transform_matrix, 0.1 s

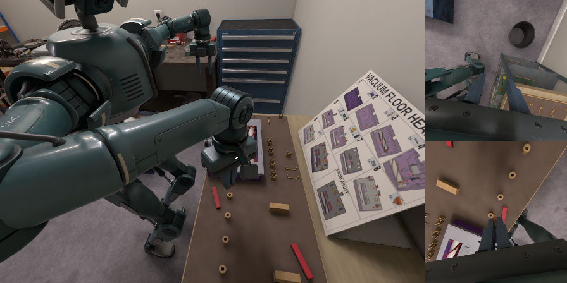R 416 -248 126, 0 -1 -100, -77 -64 0, 4. L 260 346 165, 0 1 -100, 100 0 0, 40. Base. Camera 430 -528 507, -13 74 -66, 99 14 -4
right matrix: 0.639 -0.770 0.001 0.416 -0.770 -0.639 -0.005 -0.248 0.004 0.003 -1.000 0.126; gripper: 0.004
left matrix: 0.005 1.000 -0.001 0.260 1.000 -0.005 0.009 0.346 0.009 -0.001 -1.000 0.165; gripper: 0.040
base: 0.000 0.000 0.000

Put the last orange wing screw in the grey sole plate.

right matrix: 0.809 -0.587 0.003 0.416 -0.587 -0.809 -0.005 -0.194 0.005 0.002 -1.000 0.125; gripper: 0.000
left matrix: 0.005 1.000 -0.002 0.260 1.000 -0.005 0.008 0.346 0.008 -0.002 -1.000 0.165
